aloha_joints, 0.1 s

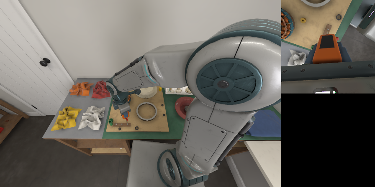R joints -19 8 35 127 -6 47 114, 283 282 197, 0 0 -100, -84 -55 0, 42. Torso joints 530. Base. Camera 0 158 717, 64 7 -77, 10 -99 0
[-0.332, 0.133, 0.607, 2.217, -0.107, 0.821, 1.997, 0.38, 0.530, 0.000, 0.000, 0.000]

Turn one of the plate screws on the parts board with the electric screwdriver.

[-0.337, 0.136, 0.603, 2.218, -0.109, 0.818, 2.026, 0.29, 0.530, 0.000, 0.000, 0.000]
